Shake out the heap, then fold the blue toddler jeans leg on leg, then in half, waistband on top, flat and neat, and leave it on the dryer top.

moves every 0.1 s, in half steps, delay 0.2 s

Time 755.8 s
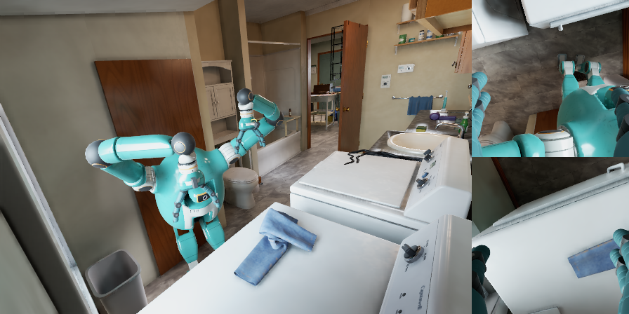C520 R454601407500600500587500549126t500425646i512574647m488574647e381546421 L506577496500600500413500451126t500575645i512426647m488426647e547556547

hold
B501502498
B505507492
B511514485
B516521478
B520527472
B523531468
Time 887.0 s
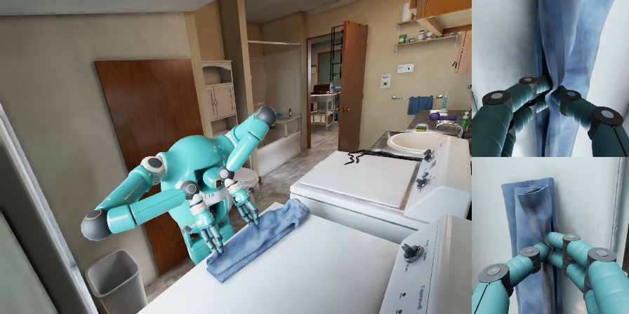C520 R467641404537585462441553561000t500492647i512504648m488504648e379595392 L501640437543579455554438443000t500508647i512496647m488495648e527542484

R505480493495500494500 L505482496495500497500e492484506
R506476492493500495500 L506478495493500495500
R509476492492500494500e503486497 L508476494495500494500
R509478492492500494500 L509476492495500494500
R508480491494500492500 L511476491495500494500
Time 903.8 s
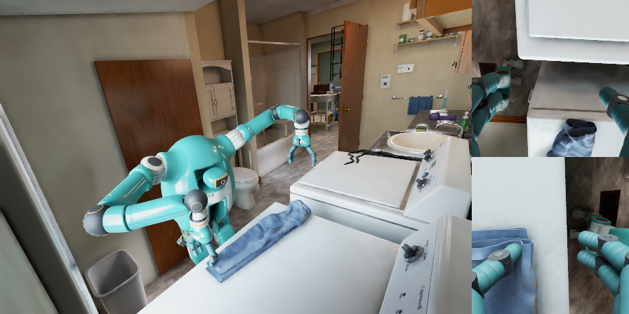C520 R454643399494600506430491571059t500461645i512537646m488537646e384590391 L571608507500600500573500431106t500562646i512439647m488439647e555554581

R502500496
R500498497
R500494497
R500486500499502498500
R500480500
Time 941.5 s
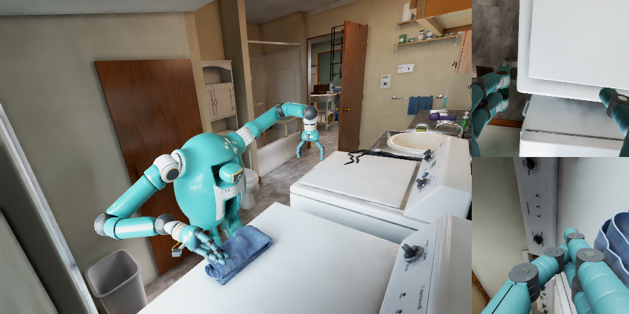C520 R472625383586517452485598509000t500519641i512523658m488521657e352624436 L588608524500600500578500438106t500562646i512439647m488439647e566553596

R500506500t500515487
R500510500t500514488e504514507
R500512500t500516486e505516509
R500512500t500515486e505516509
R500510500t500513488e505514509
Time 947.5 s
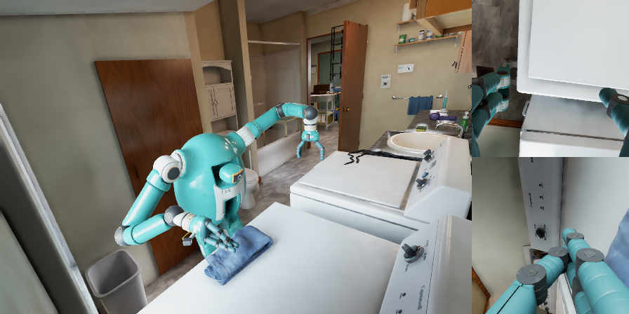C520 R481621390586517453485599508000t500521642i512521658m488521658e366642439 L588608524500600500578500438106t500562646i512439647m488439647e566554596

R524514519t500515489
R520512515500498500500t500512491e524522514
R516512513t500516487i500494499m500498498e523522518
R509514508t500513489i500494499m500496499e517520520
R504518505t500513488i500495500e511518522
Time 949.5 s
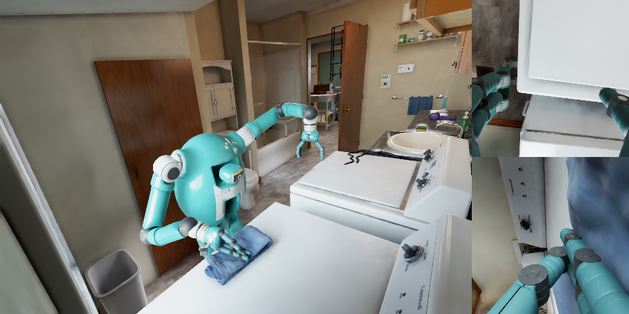C520 R489638398588517455485599508000t500521643i512519657m488518657e380659459 L588608524500600500578500438106t500562646i512439647m488439647e566554596

R500500500t500520485i500481495m500486497
R501492502t500522482i500484496m500484496
R503484500t500524481i500482495m500481495
R504476502t500524481i500478494
R505468503t500518487i500477494m500480495
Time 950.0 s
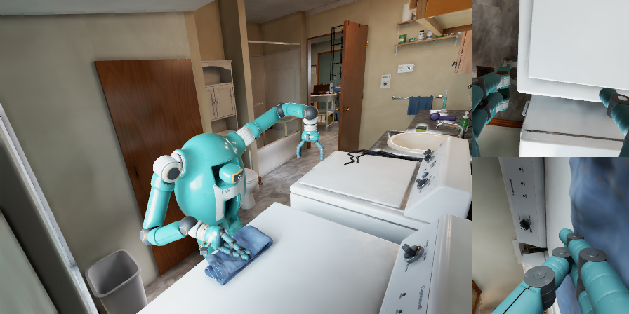C520 R490637398588518455484598508000t500523642i512518657m488518657e380659458 L588608524500600500578500438106t500562646i512439647m488439647e566554596

R507462505t500514490i500486497m500490498
R507460505t500513491i500490498m500494499
R505464503t500513491i500491499m500495499
R504472502
R503484503m500493499
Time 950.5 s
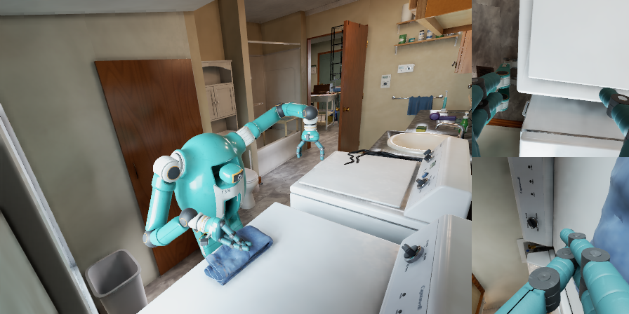C520 R491628399588517455485598508000t500524642i512520657m488520657e385660454 L588608524500600500578500438106t500562646i512439647m488439647e566554596

R501494502t500511492i500488497
Ri500489497m500493498
Rm500494498
Ri500489497m500494498
R505500503i500491498m500492499
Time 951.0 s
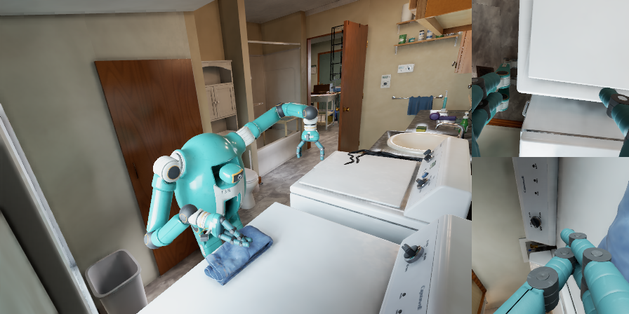C520 R492625399588517455485598508000t500524642i512520656m488520656e387660452 L588608524500600500578500438106t500562646i512439647m488439647e566554596

R512500508t500511491i500487497m500494500
R521500516500498500500i500491499
R529500522500496500500t500512490i500492500m500494500
R535500526500496500500t500513489
R539500528500496500500t500513488m500495500
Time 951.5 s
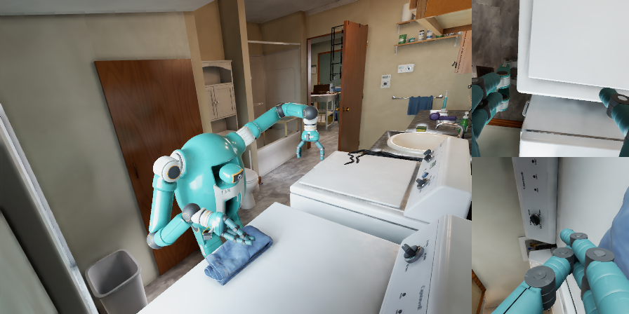C520 R495625401588517456485598508000t500524641i512520656m488521657e390661453 L588608524500600500578500438106t500562646i512439647m488439647e566554596

R539500528500496500500t500513488e531506500
R535502526500496500500i500491499m500495500e527504498
R531502524500496500500t500514486e527504504
R528502521501496502500t500514487i500493499m500492499e525504505
R525500518500494500500t500515486i500492499m500490498e521502500
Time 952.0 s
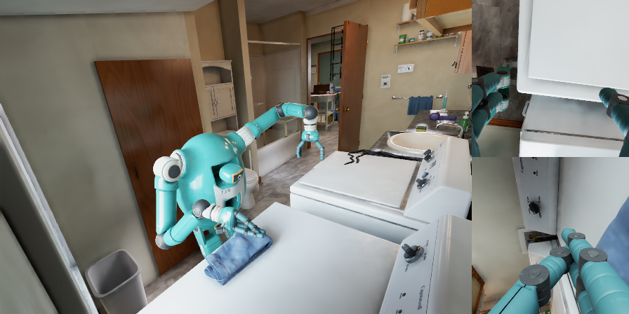C520 R505625409590517459484599507000t500523641i512521657m488522658e399663453 L588608524500600500578500438106t500562646i512439647m488439647e566554596

R521502516t500514488i500495499m500491498
R516504513500496500500t500516486m500492498
R513500510500494500500m500492497
R508504506t500516487i500498500
R505506503
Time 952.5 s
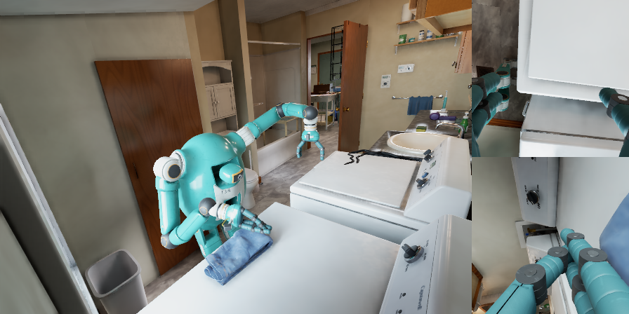C520 R511626413591517463484598507000t500522641i512519657m488521658e404665454 L588608524500600500578500438106t500562646i512439647m488439647e566554596

R503510503m500499498
R503516503t500514488i500498500m500498499
R501520502t500510491m500497500
R501524502t500508493i500495500e492504522
R501528502t500508494e495506528
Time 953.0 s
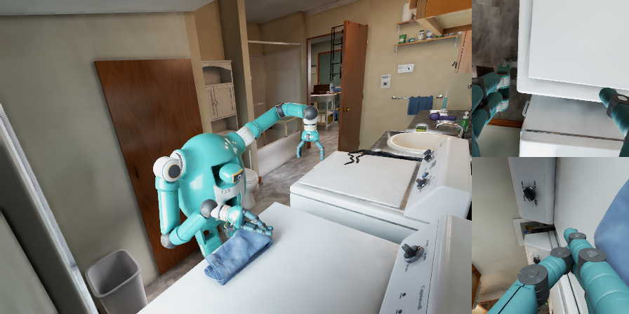C520 R512629414592518464484598507000t500524640i512524658m488519655e404665455 L588608524500600500578500438106t500562646i512439647m488439647e566554596

R501528502t500513489m500497501e494506531
R501526502t500511492i500495500m500497500e496504529
R501524502t500515489m500496500e499504527
R500522500t500513491i500494499e501504526
R500518500t500514490i500492499e502504522
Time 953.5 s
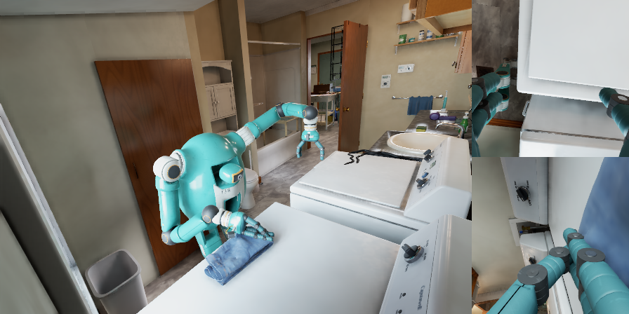C520 R512636415592517464484598506000t500523641i512523658m488520657e403666462 L588608524500600500578500438106t500562646i512439647m488439647e566554596

R500508500t500515489i500490499m500494499e505502519
R500506500t500515489i500489499m500492499e508502516
Rt500514490i500487498m500490499e507502512
Rt500514490i500486497m500489498
R500498500t500517487i500484497m500488498
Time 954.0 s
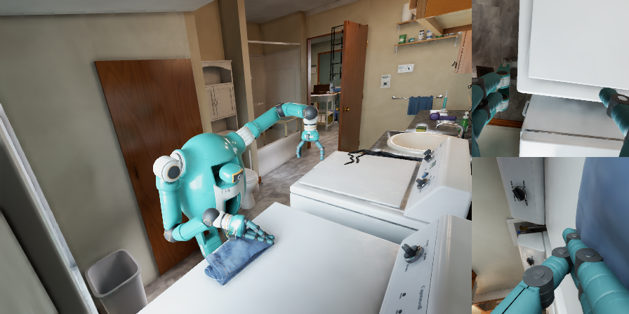C520 R513639415592518464484598506000t500524642i512522658m488520657e404667468 L588608524500600500578500438106t500562646i512439647m488439647e566554596

R500494500t500519486i500486497m500482496e509502508
R500490500t500520484i500484496m500485497e515502508
R500484500t500517487i500482496m500483496e514500501
R500474500t500513490i500488498m500487498e514500491
R499468498t500513491i500493499m500492499e517500486
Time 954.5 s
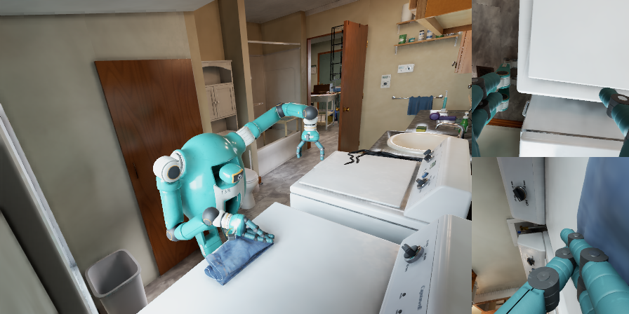C520 R512637415592518464483598507000t500524642i512519657m488519657e406667470 L588608524500600500578500438106t500562646i512439647m488439647e566554596

R499466498i500494499m500494499e521500485
R499460498e524498482
R500464500i500493499
R500474500t500512492m500493499
R499486498i500493498m500493498
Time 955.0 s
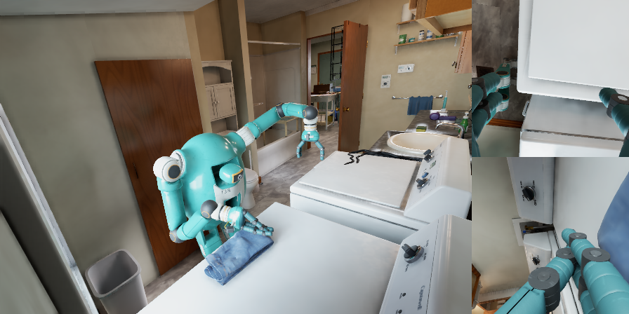C520 R512628415592517464484598506000t500525641i512521657m488521657e411667466 L588608524500600500578500438106t500562646i512439647m488439647e566554596

Rt500511492i500493498m500494498
R500498500t500510493
Ri500492497m500493497
Rt500509493i500493497m500492497
R499500498t500508493m500494497
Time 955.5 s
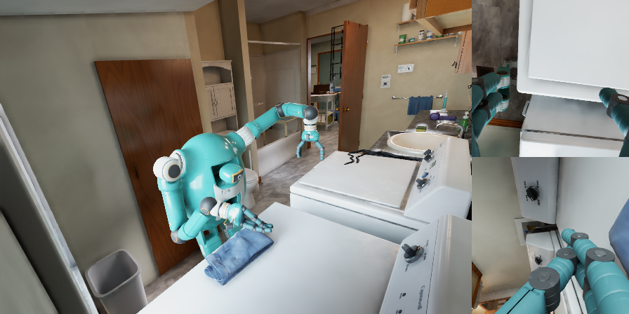C520 R512625414592518464484598506000t500526641i512520656m488520656e413667464 L588608524500600500578500438106t500562646i512439647m488439647e566554596

R496496495500500503500t500509494m500494498
R494490490502502506500t500510493m500494499
R493488488504502507500t500510492i500494499
R490484485505502509500t500508494i500494500m500494500
R486480480505504509500m500494499
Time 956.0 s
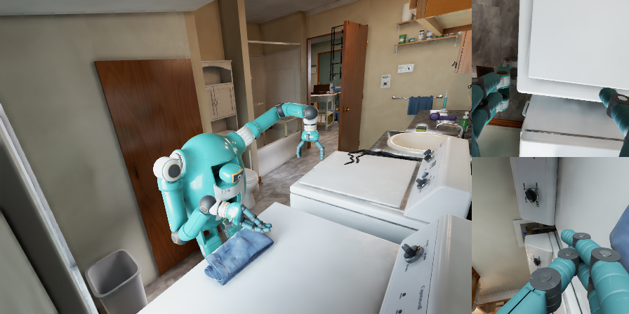C520 R511624413591520463481598508000t500527640i512520655m488520654e414666462 L588608524500600500578500438106t500562646i512439647m488439647e566554596

R484478477505504512500t500509493i500494500m500494499
R481476477507504515500t500509492i500494500m500495500
R478474477507504515500i500494501m500495500
R475474477507506518500t500510491m500495500
R469476476507506518500t500511490i500495500m500495500e521468428
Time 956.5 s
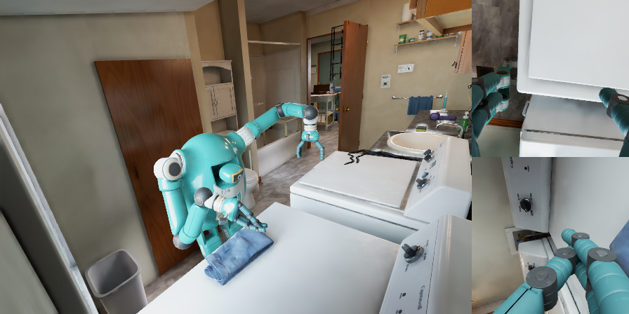C520 R507618407587532462471595513000t500526640i512521656m488520655e420663450 L588608524500600500578500438106t500562646i512439647m488439647e566554596

R469476479508506516500t500510490i500495499m500496501e503460422
R468480480510506518500i500496499e489454418
R465478480510506518500t500511491i500496498e484448419
R464484478510506518500i500497499m500497500e480450426
R464482478508504516500i500496499m500498500e478448433
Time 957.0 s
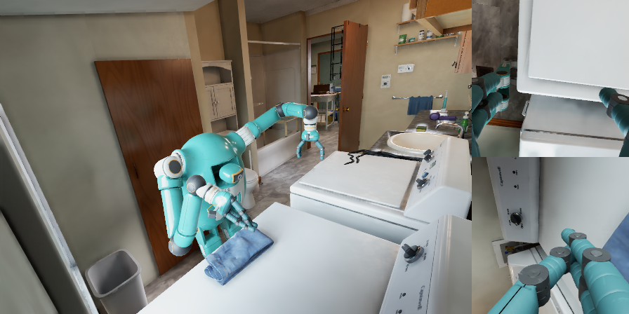C520 R498612401578548460457587522000t500524641i512520657m488520657e423654431 L588608524500600500578500438106t500562646i512439647m488439647e566554596

R464480478508504516500t500512490m500497499e476444437
R464482478510506515500t500511491i500495500m500495498e474444444
R464482478511506517500t500510492i500496501m500496498e470442449
R465482480510506518500t500511492e469440453
R465482480508506516500t500510493i500497500m500497499e465440459
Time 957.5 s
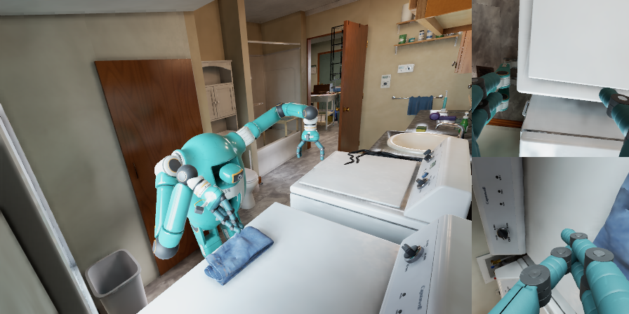C520 R488608395567563462446577532000t500524640i512520657m488520657e417639413 L588608524500600500578500438106t500562646i512439647m488439647e566554596

R465488480510506518500t500511492i500494499m500497500e459440464
R469484482510504515500t500510493i500490498e459438467
R469482482510504515500t500509494i500490497e460434471
R470486483511506517500m500496500e462438477
R470482486510506515500t500509494m500497501e465438483
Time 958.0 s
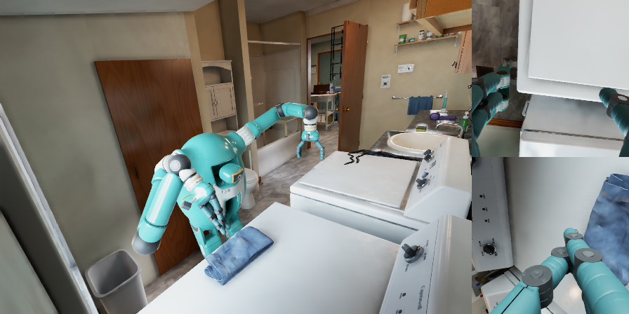C520 R478604390554576465436565542000t500524642i512523658m488519656e407623402 L588608524500600500578500438106t500562646i512439647m488439647e566554596

R470484486512506514500t500509494i500493497e467442486
R470486486513504515500i500490497m500497500e467444489
R470486489511504517500i500495499m500495499e470444492
R470482492510506515500t500508495i500495500m500493498e472442495
R471486493513506515500t500507495m500491498e472446498
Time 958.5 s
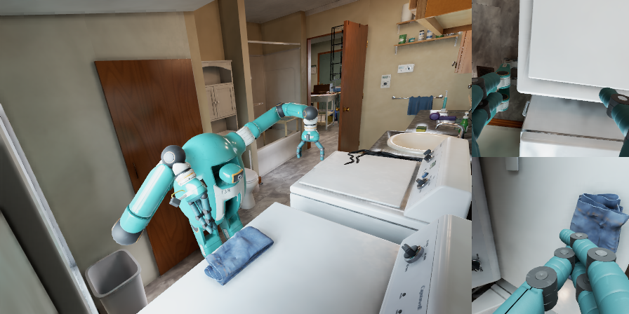C520 R469600386541587471430550551000t500525641i512518655m488522658e397606397 L588608524500600500578500438106t500562646i512439647m488439647e566554596

R471486493512504514500i500494500m500492498e476448499
R472486492510504515500t500506495m500492497e477450501
R476490494510504515500t500507495i500490498m500492497e480454501
R478488495510504512500t500508494i500491499m500495498e483458504
R479492497509504511500i500492499m500495500e485464504
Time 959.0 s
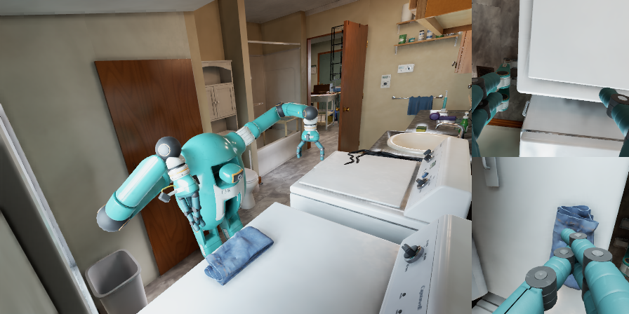C520 R461596384526594479427534559000t500525641i512520657m488518656e390592396 L588608524500600500578500438106t500562646i512439647m488439647e566554596

R482490497506504508500t500509494i500492498e488468505
R486496499506504508500i500493498e490476503
R489494499505502506500m500494500e493478504
R492496499504502505500t500507495i500491497m500490498e497484503
Rt500506495i500494498m500494499e498490501
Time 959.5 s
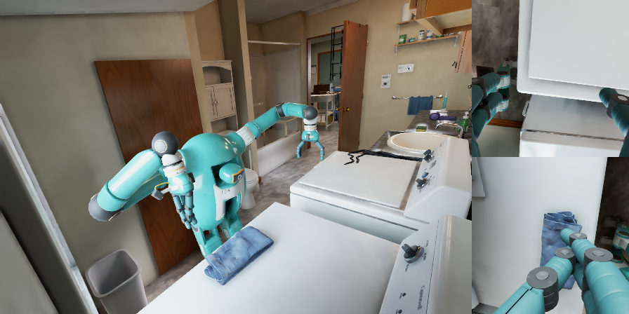C520 R456594384517597485427523564000t500525641i512519656m488519656e386582397 L588608524500600500578500438106t500562646i512439647m488439647e566554596

Rm500493498
Rt500508495i500495500m500492497
Rt500508494m500491497
Rt500506496i500497500m500497499
Rt500499500i500500501m500502501
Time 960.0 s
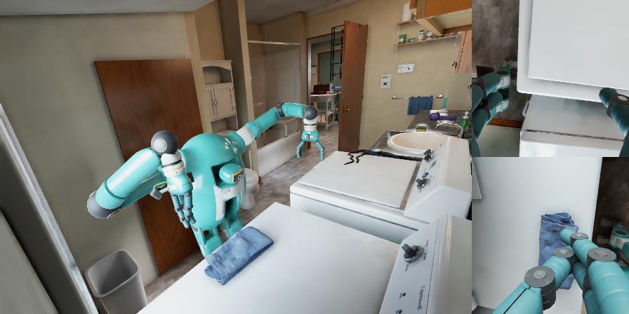C520 R455593384516598486427521565000t500525641i512519656m488518655e386580398 L588608524500600500578500438106t500562646i512439647m488439647e566554596

Rt500472512i500517502m500519502
Rt500440515i500535498m500535499
Rt500410508i500547493m500549494
Rt500418499i500546488m500547491
Rt500451492i500531491
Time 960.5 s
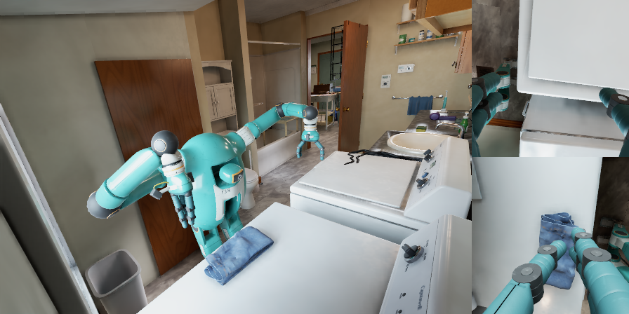C520 R455593384516598486427521565028t500493654i512539658m488538657e386580398 L588608524500600500578500438106t500562646i512439647m488439647e566554596

Rt500475491m500515494
Rt500490495m500505497
Ri500504497
Rt500498499i500501498
hold
